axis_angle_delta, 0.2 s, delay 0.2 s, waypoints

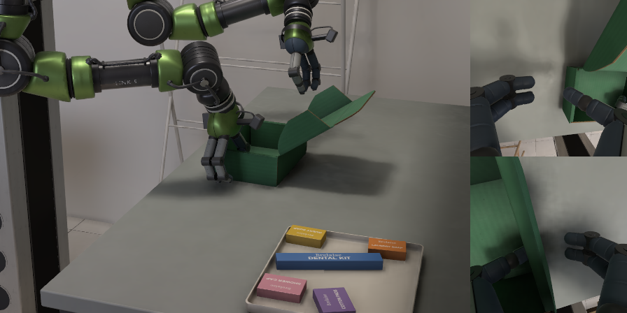R 389 -80 5, 15 -16 -98, -26 -96 12, 37, tips 0 -26 127, 12 28 131, -12 28 131. L 493 191 117, 22 -16 -96, -16 -98 13, 36, tips 0 27 129, 12 -26 130, -12 -26 130. Base. Camera 701 -1410 558, -21 91 -35, 97 23 2

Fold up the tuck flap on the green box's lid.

right position: -0.2 -0.2 -0.6; rotation: -0.59 0.77 0.26 0.7; gripper: 4.2; thumb: 0.0 -0.5 0.5; index: 0.0 0.1 0.0; middle: 0.0 -0.1 0.0
left position: 0.1 0.0 -0.1; rotation: -0.59 -0.75 0.30 0.2; gripper: 5.2; thumb: 0.0 1.2 1.1; index: 0.0 -1.2 1.1; middle: 0.0 -1.2 1.1
base: 0.0 0.0 -0.1
